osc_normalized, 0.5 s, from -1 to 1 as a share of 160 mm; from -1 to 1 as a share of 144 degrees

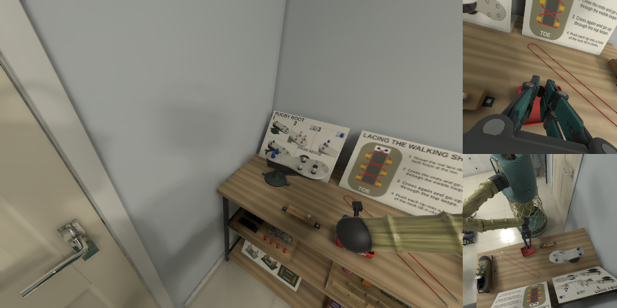R 651 -253 94, 69 -33 -65, -42 -91 1, 13. Camera 134 28 672, 78 28 -56, 34 -94 0

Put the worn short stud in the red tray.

[-0.026, -0.011, -0.024, 0.002, -0.007, -0.003, 0.99]
